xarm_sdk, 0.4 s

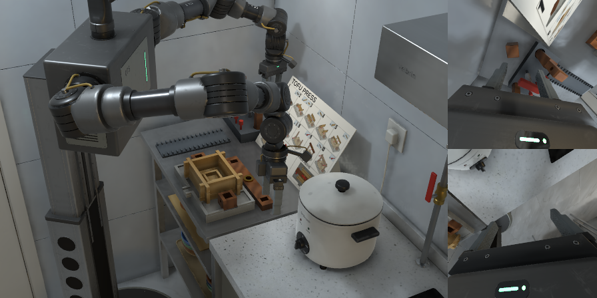R 541 -143 294, 1 -24 -97, 36 -91 22, 110. L 428 674 182, -3 -7 -100, -61 -79 7, 60. Base. Camera 672 -1393 1316, -17 81 -56, 98 21 0
right.set_servo_cartesian([540.7, -143.1, 294.4, 167.0, 4.3, 20.6])
right.set_gripper_position(850)
left.set_servo_cartesian([428.4, 674.0, 182.1, 176.0, -1.0, -37.3])
left.set_gripper_position(461)
base.move(0.0, 0.0, 0.0)

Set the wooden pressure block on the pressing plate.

right.set_servo_cartesian([541.1, -143.3, 294.2, 167.0, 4.3, 20.6])
left.set_servo_cartesian([442.7, 690.7, 96.7, 179.8, 0.3, -21.4])
